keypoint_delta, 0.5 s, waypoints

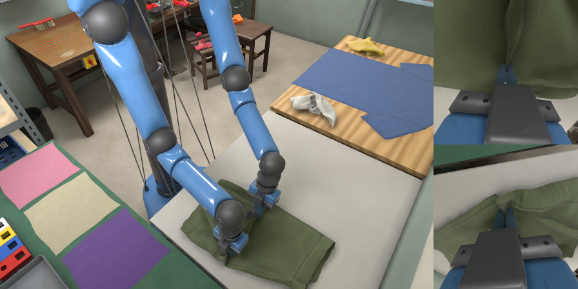R 17 881 377, 1 100 0, -79 1 61, 7. L 118 878 510, -13 98 -16, -79 0 61, 3. Base. Camera 1047, -2 72 69, 100 3 0

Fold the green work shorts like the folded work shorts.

R499504500496501503503501497 L501504501468500523530500475
